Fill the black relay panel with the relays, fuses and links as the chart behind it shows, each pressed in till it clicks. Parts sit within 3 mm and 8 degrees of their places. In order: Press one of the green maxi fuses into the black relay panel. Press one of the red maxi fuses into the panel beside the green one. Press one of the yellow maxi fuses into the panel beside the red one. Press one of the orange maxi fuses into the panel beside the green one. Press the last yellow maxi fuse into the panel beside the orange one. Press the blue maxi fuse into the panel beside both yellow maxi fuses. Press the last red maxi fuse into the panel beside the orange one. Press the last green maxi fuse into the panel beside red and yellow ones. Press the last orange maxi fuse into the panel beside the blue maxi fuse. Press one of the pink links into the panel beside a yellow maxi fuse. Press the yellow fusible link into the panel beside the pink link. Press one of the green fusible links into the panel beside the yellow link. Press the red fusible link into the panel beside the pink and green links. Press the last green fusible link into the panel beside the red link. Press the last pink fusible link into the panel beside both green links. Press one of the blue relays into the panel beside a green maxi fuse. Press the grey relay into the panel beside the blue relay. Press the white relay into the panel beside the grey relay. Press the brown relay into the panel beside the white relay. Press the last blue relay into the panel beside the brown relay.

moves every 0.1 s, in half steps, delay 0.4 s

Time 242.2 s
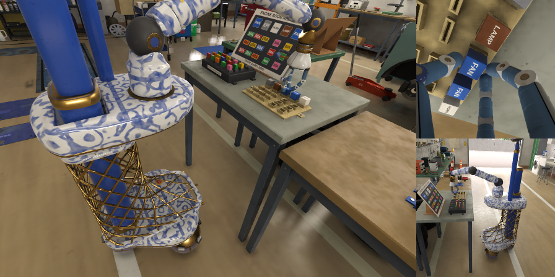C539 R596589455500600500585500553025t500459647i509505647m491505647e518506460

Rt500506500
R499500498t500506498i492496495m508495494
Rt500517494i480488484m521488483
Rt500528488i470483471m531482470
Rt500530488i468482469m532482469
R500496500t500530488m533482469
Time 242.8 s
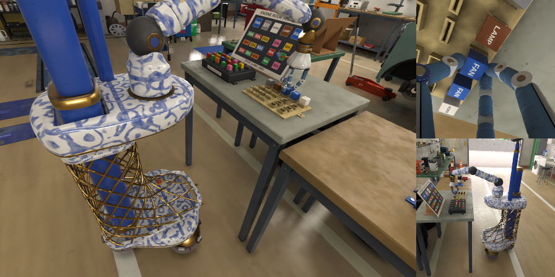C539 R596589455500600500585500553019t500462647i507504648m493504648e518506460

R500488500i468482470
R500476500
R500460500
R498446504
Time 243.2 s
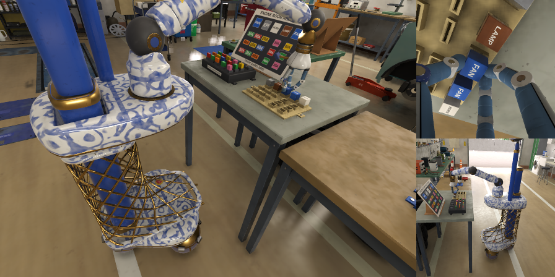C539 R596589454500600500585500553015t500464646i505502646m495502646e518506460

R490432518e482476504
R479428534
R463446558
R452468577
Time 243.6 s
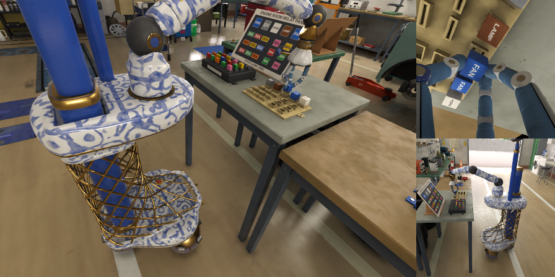C539 R596584454500600500585500553015t500465646i505502646m495502646e517504460

R446488588
R445496589e452494540
R445498589e452498540
R445500589e456500535
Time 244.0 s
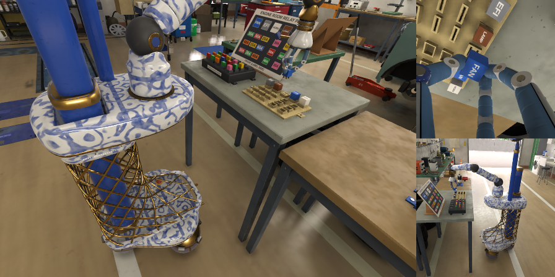C539 R592571460501600500585499553015t500465646i505502646m495502646e511497462

R446500588e458500531
R445500589e460502530
R445500589e463506528
R445500589e467508526
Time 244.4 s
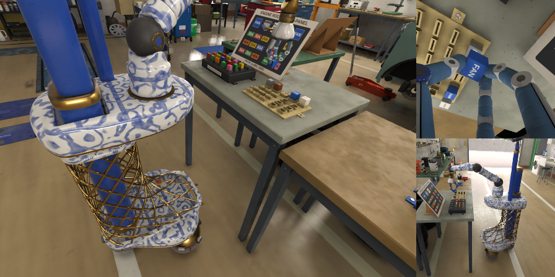C539 R580569479501600500585500553015t500465646i505502646m495502646e499495471

R445500589501500502500e468512525
R445500589
R446500588
R446498588
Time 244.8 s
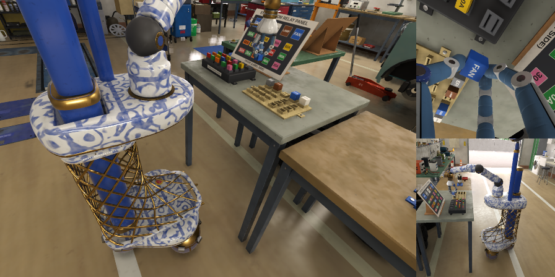C539 R567569500501600499585500553015t500465646i505502646m495502646e490495477

R446498591
R446502588
R450504583e492534521
R453508576e497538521
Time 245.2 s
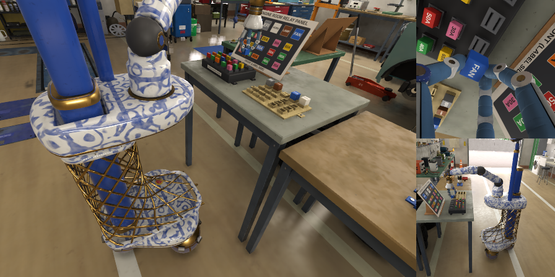C539 R554569520500600499585500553015t500465646i505502646m495502646e483498482

R464516560
R474524542
R488528522
R495526508
